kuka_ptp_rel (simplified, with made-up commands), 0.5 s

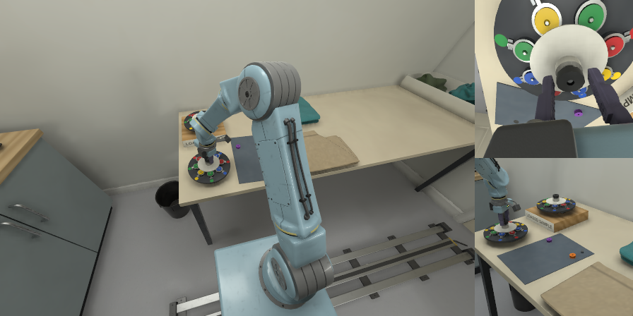R joints -6 33 20 107 -29 50 -100, 518 173 83, 0 0 -100, 85 53 0, 40. Torso joints 452. Camera 17 167 638, 65 -15 -74, -23 -97 0

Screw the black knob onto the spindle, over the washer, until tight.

PTP_REL {A1 9.35, A2 3.75, A3 12.22, A4 -2.54, A5 -11.36, A6 4.74, A7 -48.04}
